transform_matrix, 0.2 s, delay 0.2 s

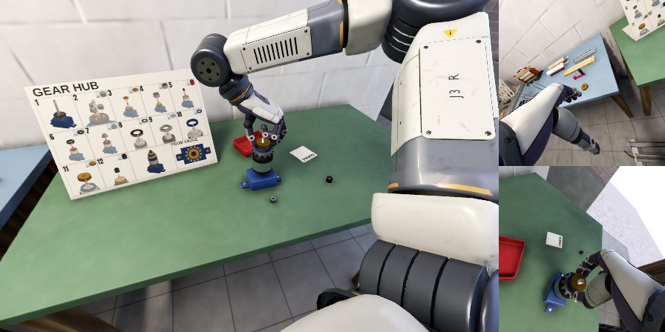R 454 -333 1002, 0 0 -100, -46 -89 0, 32, tips 15 22 124, 24 68 126, 6 69 125, -10 40 64, -21 39 58. L 376 499 1089, 0 0 -100, -100 0 0, 96, tips 15 12 123, 21 -106 124, 4 -106 125, -13 -107 122, -28 -104 102. Base. Head -36 41. Camera 119 -49 1293, 62 -44 -65, -58 -81 0
right matrix: 0.888 -0.461 0.002 0.454 -0.461 -0.888 -0.003 -0.333 0.003 0.002 -1.000 1.002; gripper: 0.032; thumb: 0.015 0.022 0.124; index: 0.024 0.068 0.126; middle: 0.006 0.069 0.125; ring: -0.010 0.040 0.064; little: -0.021 0.039 0.058
left matrix: -0.001 -1.000 0.000 0.376 -1.000 0.001 -0.001 0.499 0.001 0.000 -1.000 1.089; gripper: 0.096; thumb: 0.015 0.012 0.123; index: 0.021 -0.106 0.124; middle: 0.004 -0.106 0.125; ring: -0.013 -0.107 0.122; little: -0.028 -0.104 0.102
base: 0.000 0.000 0.000
head: -0.620 0.711

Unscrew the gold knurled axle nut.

right matrix: 0.981 -0.194 0.002 0.454 -0.194 -0.981 -0.003 -0.333 0.003 0.003 -1.000 1.002; gripper: 0.016; thumb: 0.018 0.050 0.115; index: 0.022 0.051 0.121; middle: 0.006 0.057 0.121; ring: -0.010 0.040 0.060; little: -0.020 0.040 0.055
left matrix: -0.001 -1.000 0.001 0.376 -1.000 0.001 -0.001 0.499 0.001 -0.001 -1.000 1.090
